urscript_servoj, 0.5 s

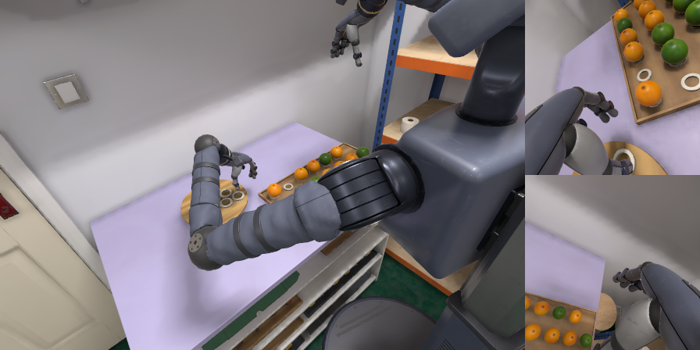R joints 118 27 -76 99 -96 101 -109, 500 -60 453, 0 0 -100, 100 0 0, 96, tips 15 -12 123, 21 106 124, 4 106 125, -13 107 122, -28 104 102. L joints 37 52 -27 92 85 -78 -43, 538 303 106, 1 0 -100, -47 88 0, 60, tips 15 -9 124, 24 -84 126, 7 -84 125, -10 -40 66, -21 -39 60. Torso joints 661. Base. Camera -197 464 706, 75 -23 -62, -38 -92 -11
servoj([2.0618, 0.4638, -1.3205, 1.7252, -1.6812, 1.7700, -1.9086]) # right
rq_move(0) # right
set_thumb([0.015, -0.012, 0.123]) # right
set_index([0.021, 0.106, 0.124]) # right
set_middle([0.004, 0.106, 0.125]) # right
set_ring([-0.013, 0.107, 0.122]) # right
set_little([-0.028, 0.104, 0.102]) # right
servoj([0.6474, 0.9128, -0.4658, 1.6130, 1.4820, -1.3657, -0.7429]) # left
rq_move(95) # left
set_thumb([0.015, -0.009, 0.124]) # left
set_index([0.024, -0.084, 0.126]) # left
set_middle([0.007, -0.084, 0.125]) # left
set_ring([-0.010, -0.040, 0.066]) # left
set_little([-0.021, -0.039, 0.060]) # left
set_torso([0.661])
set_base([0.000, 0.000, 0.0000])

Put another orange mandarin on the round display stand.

servoj([2.0624, 0.4627, -1.3205, 1.7254, -1.6816, 1.7701, -1.9075]) # right
servoj([0.6053, 0.8267, -0.5476, 1.8180, 1.3137, -1.2955, -0.4695]) # left
set_thumb([0.015, -0.010, 0.124]) # left
set_little([-0.021, -0.039, 0.059]) # left
set_base([0.000, 0.000, -0.0002])
